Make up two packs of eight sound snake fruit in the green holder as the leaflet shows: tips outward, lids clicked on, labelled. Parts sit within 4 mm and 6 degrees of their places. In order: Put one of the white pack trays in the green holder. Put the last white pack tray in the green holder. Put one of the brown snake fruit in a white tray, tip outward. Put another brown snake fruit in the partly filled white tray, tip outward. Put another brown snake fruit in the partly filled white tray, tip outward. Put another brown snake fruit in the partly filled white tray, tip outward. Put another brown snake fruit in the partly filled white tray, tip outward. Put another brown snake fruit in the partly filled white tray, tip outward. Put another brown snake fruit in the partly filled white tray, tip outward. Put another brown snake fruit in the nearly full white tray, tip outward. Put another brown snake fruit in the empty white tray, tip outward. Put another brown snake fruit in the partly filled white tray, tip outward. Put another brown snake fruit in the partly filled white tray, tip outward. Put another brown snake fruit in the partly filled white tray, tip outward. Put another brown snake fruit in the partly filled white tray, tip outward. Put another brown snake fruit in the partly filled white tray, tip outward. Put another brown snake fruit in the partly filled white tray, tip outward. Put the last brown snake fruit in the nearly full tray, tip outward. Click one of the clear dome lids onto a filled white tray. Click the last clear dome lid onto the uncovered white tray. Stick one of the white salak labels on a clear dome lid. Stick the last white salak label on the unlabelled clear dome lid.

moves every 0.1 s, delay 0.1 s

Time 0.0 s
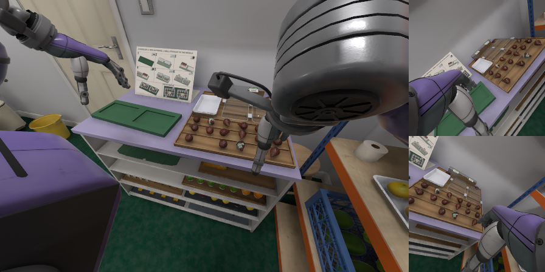C543 R535558301500600500554500584096t515488623i521606624m504606625r487607622e591509251 L436545345500600500446500416096t515512623i521394624m504394625r487393622e388547283 E532542

hold
Rt500499499i500502499
Rt500492497i500509496m500505498r500503499
Rt498485492i500514492m500514492r500510495
Rt499480487i500524484m500516488r500514491
Rt500483487i500518486m500515488r500520485
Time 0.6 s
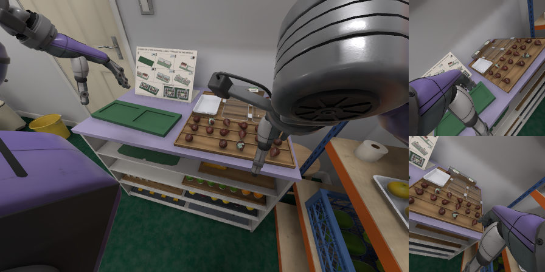C543 R535558301500600500554500584096t514477618i521614621m504615621r487613619e591509251 L436545345500600500446500416096t515512623i521394624m504394625r487393622e388547283 E532542

Rt500491491i500512489m500512490r500514488
Rt501496495i500504495m500508494r500510492
hold
hold
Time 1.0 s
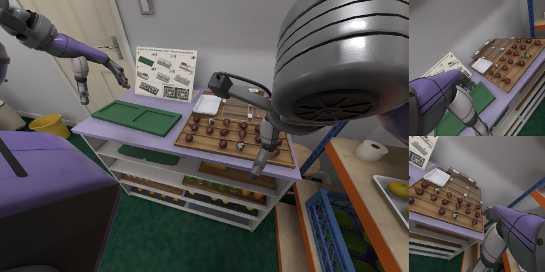C543 R535558301500600500554500584096t515464607i521630608m504630609r487630605e591509251 L436545345500600500446500416096t515512623i521394624m504394625r487393622e388547283 E532542

R500497500e501508503 L500497500
R500489500e501516507 L500489500e505499507
R500481500e499517508 L500481500e508495510
R500475500501500500500e497513508 L500475500501500500500e507488510
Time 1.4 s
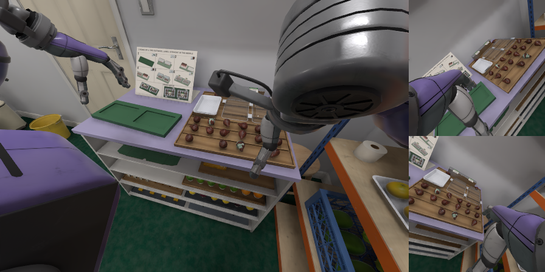C543 R535557302500600500554500584096t515464606i521630607m504630608r487631605e592517254 L436545345500600500446501416096t515512623i521394624m504394625r487393622e390549286 E532542

R500475500e494512507 L500475500500500500500e506485509
R500479500e493510506 L500479499e506486508
R500488500499500500500e495504503 L500486500e506491505
Re497502501 L501496501e505499504
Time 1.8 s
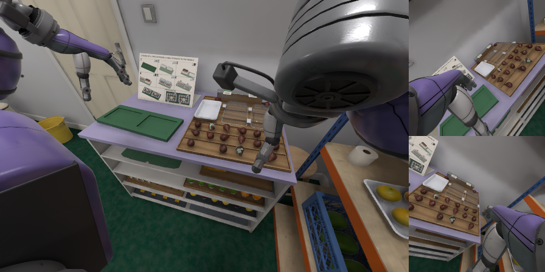C543 R536557304500600501554500584096t515464606i521630607m504630608r487631605e591529258 L437544347501600501446501416096t515512623i521394624m504394625r487393622e394553291 E532542

R500501500 Le503502503
hold
L499499500500500500500
hold
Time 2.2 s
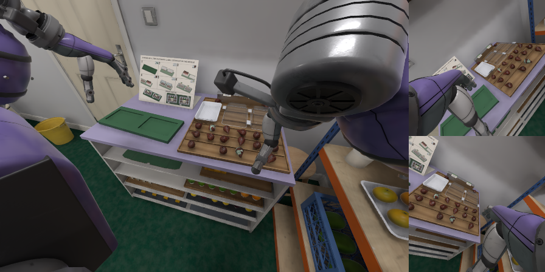C543 R537558304500600500554500584096t515464606i521630607m504630608r487631605e591531258 L437545347500600500446500416096t515512623i521394624m504394625r487393622e395554292 E532542

B500500501
B503501505
B507502513
B511503523
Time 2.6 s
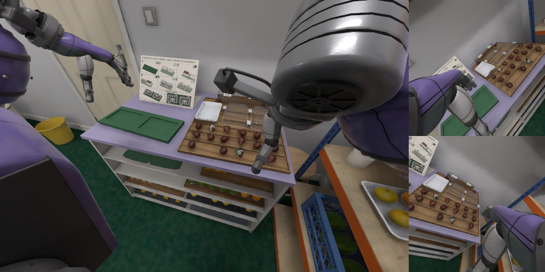C542 R537558304500600500554500584096t515464606i521630607m504630608r487631605e591531260 L437545347500600500446500416096t515512623i521394624m504394625r487393622e394554292 E532542

L501500501 B515504531
B518505539
B522506546
B525508554
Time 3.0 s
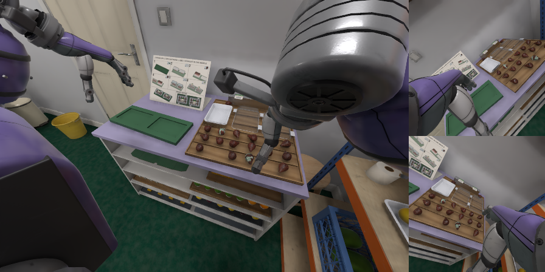C543 R537558304500600500554500584096t515464606i521630607m504630608r487631605e591531262 L437545347500600500446500416096t515512623i521394624m504394625r487393622e393554291 E532542

B528509560
B531510566
B534510571
B535511575
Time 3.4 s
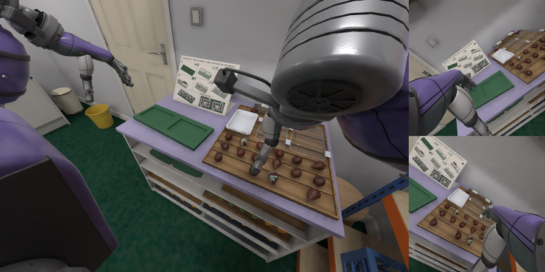C543 R537558304500600500554500584096t515464606i521630607m504630608r487631605e590531263 L437545347500600500446500416096t515512623i521394624m504394625r487393622e393554291 E532542

B537512579
B538513582
B539513582
B540513584
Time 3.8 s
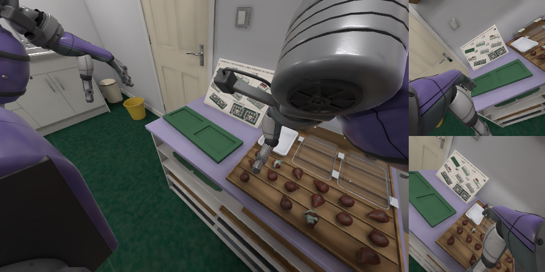C543 R536558304500600500554500584096t515464606i521630607m504630608r487631605e590531263 L437545347500600500446500416096t515512623i521394624m504394625r487393622e393554291 E532542

B539513584
B539513584
B538513581
B537512579
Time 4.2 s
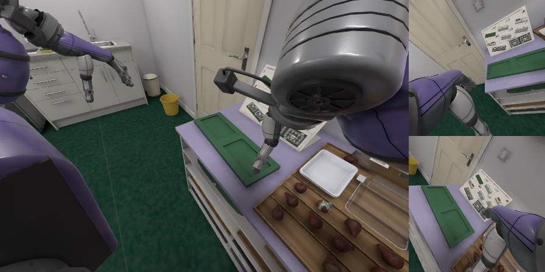C543 R537558304500600500554500584096t515464606i521630607m504630608r487631605e590531263 L437545347501600500446500416096t515512623i521394624m504394625r487393622e393554291 E532542

B535511576
B533510570
B530510565
B528509561
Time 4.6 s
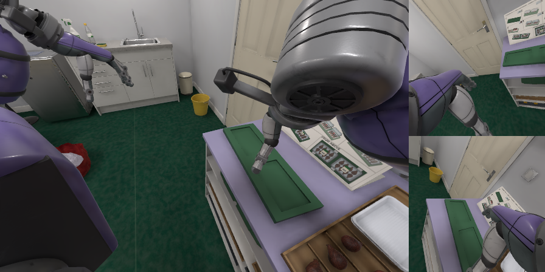C543 R537558304500600500554500584096t515464606i521630607m504630608r487631605e590531262 L437545347501600500446500416096t515512623i521394624m504394625r487393622e393554291 E532542

B525508554
B522506545
B518505538
B514504530
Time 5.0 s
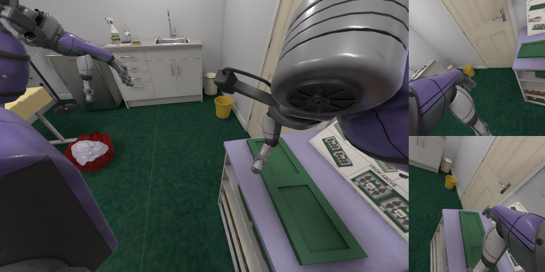C543 R537558304500600500554500584096t515464606i521630607m504630608r487631605e591531260 L437545347501600500446500416096t515512623i521394624m504394625r487393622e394554291 E532542

B510503522
B507501514
hold
hold
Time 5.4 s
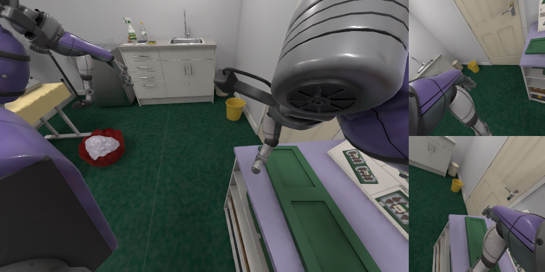C543 R537558304500600500554500584096t515464606i521630607m504630608r487631605e591531258 L438545347500600500446500416096t515512623i521394624m504394625r487393622e395554292 E532542

hold
hold
hold
hold
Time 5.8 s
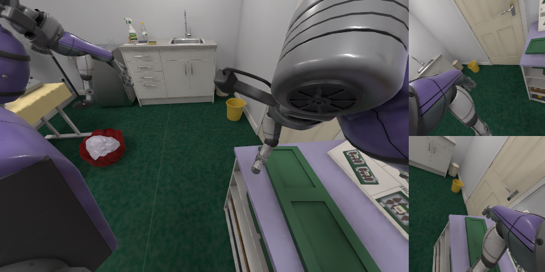C543 R537558304500600500554500584096t515464606i521630607m504630608r487631605e591531258 L437545347500600500446500416096t515512623i521394624m504394625r487393622e395554292 E532542

L500500500
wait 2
R502501500i500498501r500498501
R513503499500497500500t500501501m500499500r500497502e513493487
R527507499500494500500t500506504i500496503m500498501e528486471
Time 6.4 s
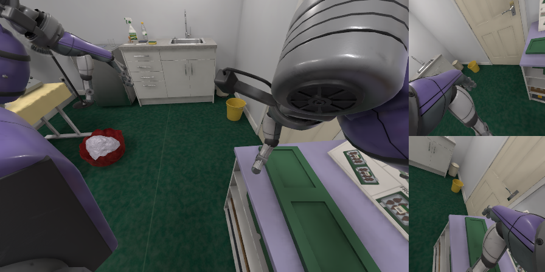C543 R537558304500600500554500584096t515464606i521629608m504630608r487630605e593530256 L437545347500600500446500416096t515512623i521394624m504394625r487393622e395554292 E532542

R541510497500491500500t500502501i500499500m500499500e538492457
R550512495500490500500t500506504i500497502m500498501e539506450
R554514493500489500500t500510506i500494503m500496502e536514445
R553514492500490501500t500512508i500493504m500496502
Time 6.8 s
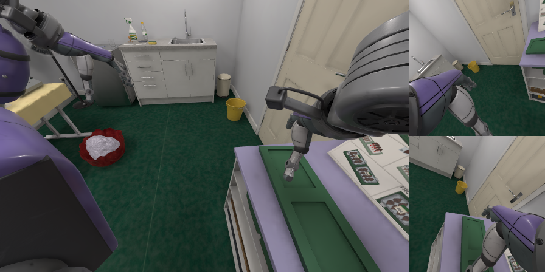C543 R555563302500600500542500591096t515469610i521626610m504628609r487628607e609530236 L437545347500600500446500416096t515512623i521394624m504394625r487393622e394554292 E532542

R552514489500490501500t500495497i500503499m500501501
R552516487500490500500m500502500
R551517484501491499500
R550518482501491500500
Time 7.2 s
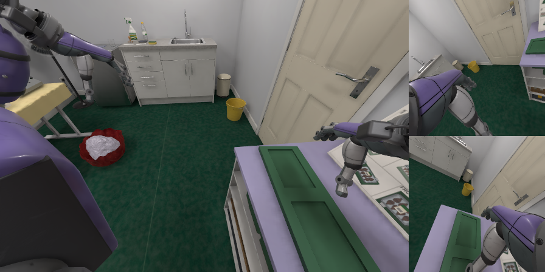C543 R577569297500600500528500596096t515468610i521627610m504628610r487628607e617537212 L437545347500600500446500416096t515512623i521394624m504394625r487393622e394554292 E532542

R547517479500491500500
R548518476500492500500
R546519473500492500500
R543519471500493500500
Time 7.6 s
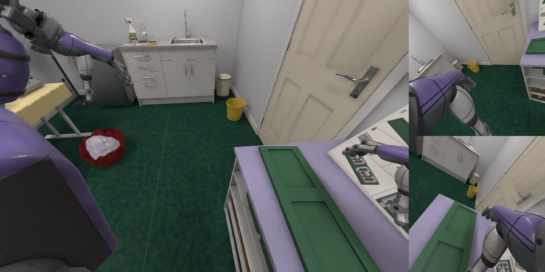C543 R598577288500600500516500599096t515466608i521627609m504628610r487628607e617539190 L437545347500600500446500416096t515512623i521394624m504394625r487393622e394554292 E532542

R541519468500493500500
R540519466500493500500
R538520464500493500500
R535520462499494499500
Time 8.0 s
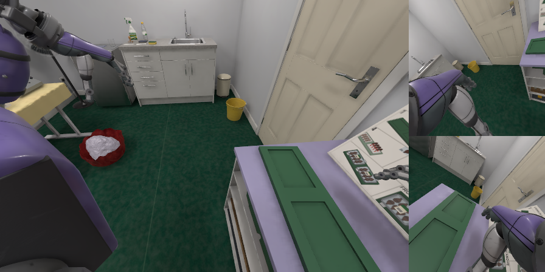C543 R615585274499600501505499600096t515466608i521627609m504628610r487628607e613538174 L437545347500600500446500416096t515512623i521394624m504394625r487393622e394554292 E532542

R532520460499495499500
R530520458500495500500
R529520456500495500500
R527519455500495500500
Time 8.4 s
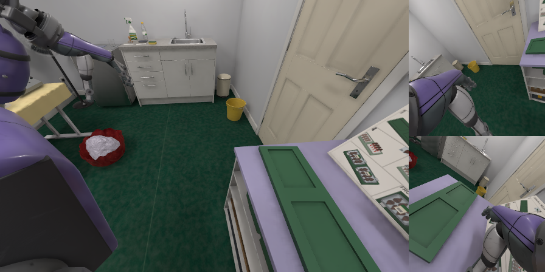C543 R628593256500600500497500600096t515466608i521627609m504628610r487628607e608534162 L437545347500600500446500416096t515512623i521394624m504394625r487393622e394554292 E532542

R524519454499496500500
R522519453499497500500
R519519453500498500500e490495484
R517518454500498500500e490499485
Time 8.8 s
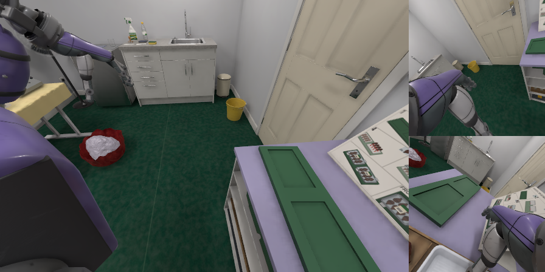C543 R638601237500600500492500600096t515466608i521627609m504628610r487628607e603530154 L437545347500600500446500416096t515512623i521394624m504394625r487393622e394554292 E532542

R514514463e493498491
R509510475e496497495
R504506487e498500497
R502501496
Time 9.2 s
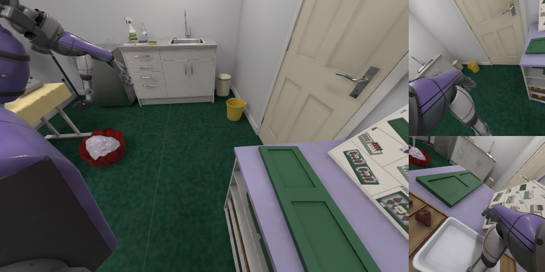C543 R643607223500600500490500600096t515466608i521627609m504628610r487628607e601530151 L437545347500600500446500416096t515512623i521394624m504394625r487393622e394554292 E532542

hold
hold
E498500
E484500
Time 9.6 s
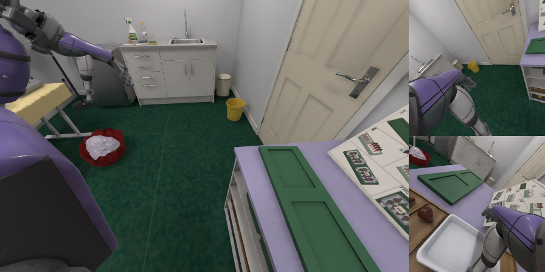C543 R643607223500600500490500600096t515466608i521627609m504628610r487628607e601530151 L437545347500600500446500416096t515512623i521394624m504394625r487393622e394554292 E532542

E458500
E425500
E393500
E369500
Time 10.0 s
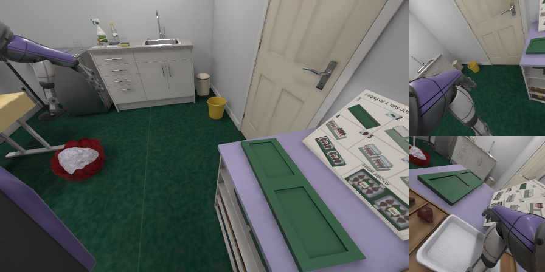C543 R641607259500600500465500594096t515466608i521627609m504628610r487628607e618530179 L410545327500600500469500405096t515512623i521394624m504394625r487393622e383554262 E518542

E354500
E353500
E363500
E384500
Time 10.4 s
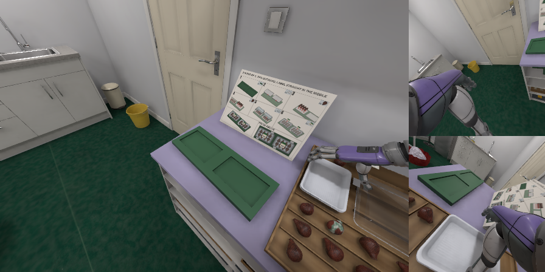C543 R599607333500600500418500557096t515466608i521627609m504628610r487628607e627530255 L371545256500600500529500404096t515512623i521394624m504394625r487393622e386554188 E482542

E417500
E452500
hold
hold
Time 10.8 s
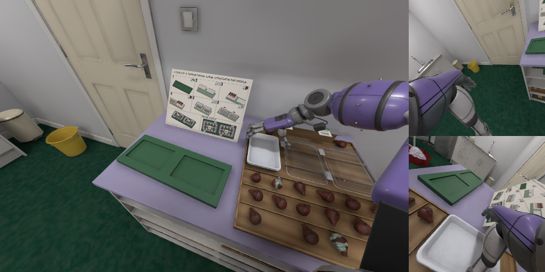C543 R567607356500600500405500531096t515466608i521627609m504628610r487628607e615530289 L369545218500600500555500417096t515512623i521394624m504394625r487393622e403554157 E466542

hold
hold
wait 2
R500512502500499500500
R501523504
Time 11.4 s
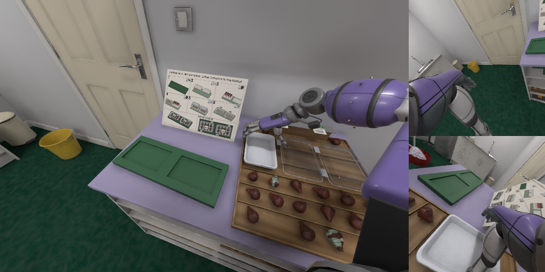C543 R566607357500600500405500530096t515466608i521627609m504628610r487628607e614531291 L369545217500600500556500417096t515512623i521394624m504394625r487393622e403554156 E466542

R501524504
R501520502501500499500
R500517500
R500513500
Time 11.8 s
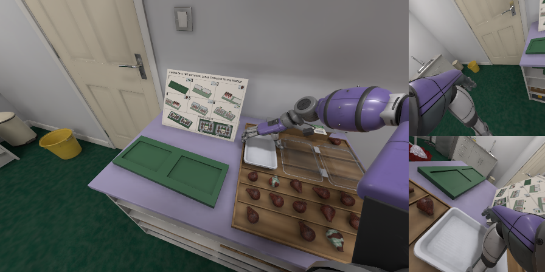C543 R566617358500600500404500530096t515466608i521627609m504628610r487628607e612533294 L369545217500600500556500417096t515512623i521394624m504394625r487393622e403554156 E466542

R501508500
hold
R500500500
hold
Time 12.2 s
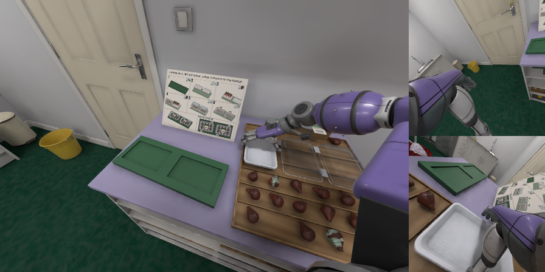C543 R566620358501600500405500530096t515466608i521627609m504628610r487628607e611534295 L369545217500600500556500417096t515512623i521394624m504394625r487393622e403554156 E466542

Rt500502502i500496503m500498502r500497502
Rt500504504i500494504m500496504r500495504
Rt500504504i500494504m500495504
Rt500504503i500496504m500495504r500496504
Rt500503502i500497503m500495504r500496504
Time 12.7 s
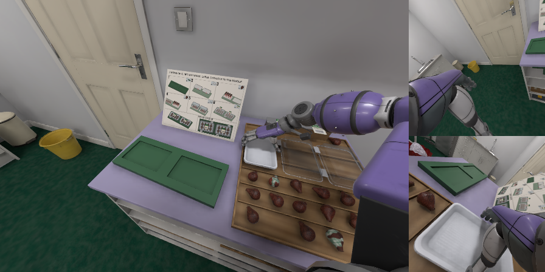C543 R566620358501600500404500530096t515470612i521621614m504623615r487623611e611534295 L369545217500600500556500417096t515512623i521394624m504394625r487393622e403554156 E466542

Ri500496503m500495503r500495504
Rt500502501i500494504m500495503r500494504
Rt500502502i500494504m500495504r500494504
Ri500495503m500496503r500494503
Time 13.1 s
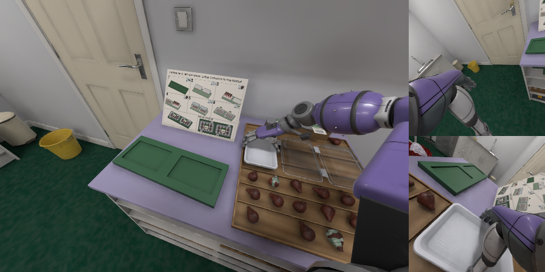C543 R566620358501600500404500530096t515472614i521617618m504617619r488617616e611534295 L369545217500600500556500417096t515512623i521394624m504394625r487393622e403554156 E466542

Rt500497498i500500499m500495503r500495503
Rt500500499i500497501m500500499r500499500
Rt500505502i500495502m500500499
Ri500494503m500500499r500499500
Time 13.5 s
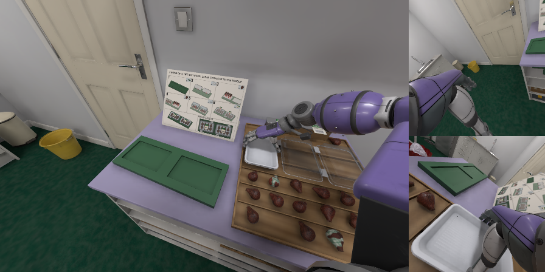C543 R566620358500600501404500530096t515471613i521614619m504615620r487614617e611534295 L369545217500600500556500417096t515512623i521394624m504394625r487393622e403554156 E466542

Rr500499500
Rt499504502i500493503m500497501r500499500
Ri500492504m500496502
hold
Rt499501500
Rr500501500
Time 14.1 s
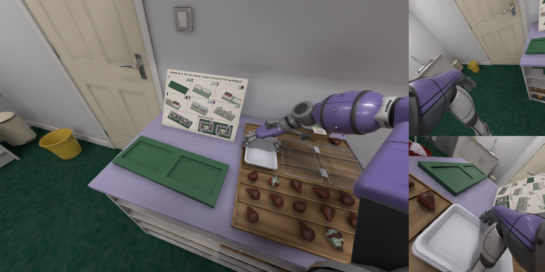C543 R566620358500600501405500530096t515476616i521613621m504613621r487614617e611534295 L369545217500600500556500417096t515512623i521394624m504394625r487393622e403554156 E466542

hold
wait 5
Rt499503502i500492503m500496502r500499500
hold
hold
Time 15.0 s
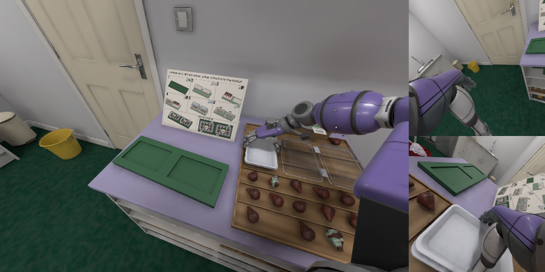C543 R566620358500600501405500530096t515476617i521611621m504612622r487614617e612534295 L370545217500600500556500417096t515512623i521394624m504394625r487393622e404554156 E466542

Rt500503501r500501500
Rt500502500
hold
hold
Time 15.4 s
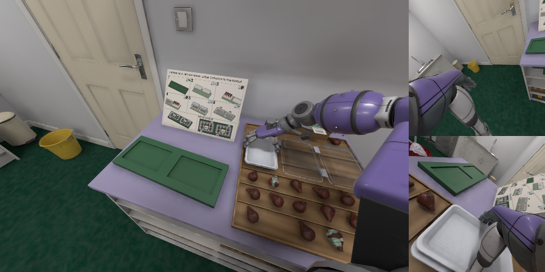C543 R566619358500600501404500530096t515478617i521611621m504612622r487615617e612534295 L369545217500600500556500417096t515512623i521394624m504394625r487393622e404554156 E466542

R500494500
R500486500
R499474500
R498466499499499500500
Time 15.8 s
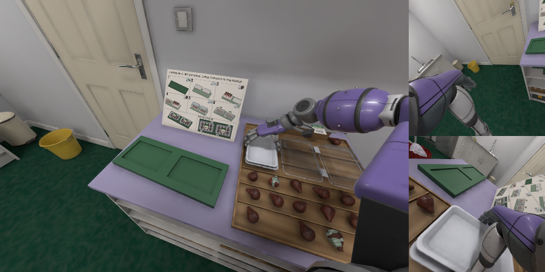C543 R566614358501600501404500530096t515478617i521610622m504610623r487615617e613532293 L369545217500600500556500417096t515512623i521394624m504394625r487393622e403554156 E466542

R495460494499495500500
R491460488500490500500t499503501i499492503m500497501r500499500
R486461481500486500500
R481462476500482500500
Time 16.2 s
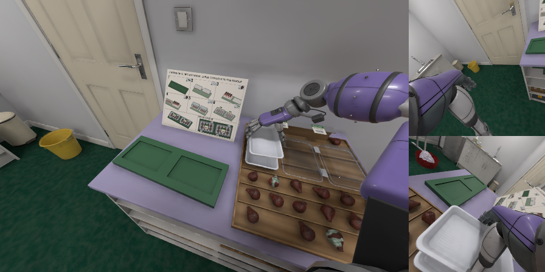C543 R562597353501600501401501517096t515479617i521610622m504610623r487614617e615528288 L369545217500600500556500417096t515512623i521394624m504394625r487393622e403554156 E466542

R478465475499481501500
R475466474499480501500
R472470473499480500500
R468473473499480500500
